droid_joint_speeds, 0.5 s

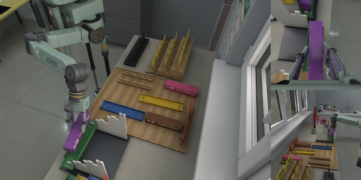R joints 89 108 -82 94 -97 84 65, 686 -423 138, 25 -40 -88, -84 -54 0, 41. Torso joints 619. Base. Camera 1171 -540 897, -47 44 -76, 69 73 0

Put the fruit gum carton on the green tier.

[-0.18, -0.02, -0.12, -0.19, -0.08, 0.01, 0.16, 0.68, -0.001, 0.000, 0.000, 0.000]
